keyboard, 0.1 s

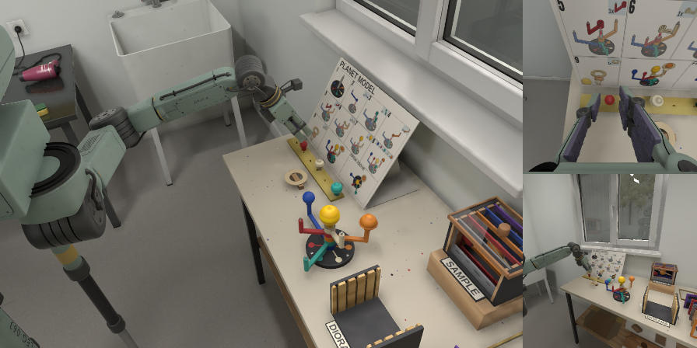R 28 717 978, 46 87 19, 38 0 -92, 31. Base. Camera 801, -8 66 74, 99 11 0

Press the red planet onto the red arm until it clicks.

> d1 f1
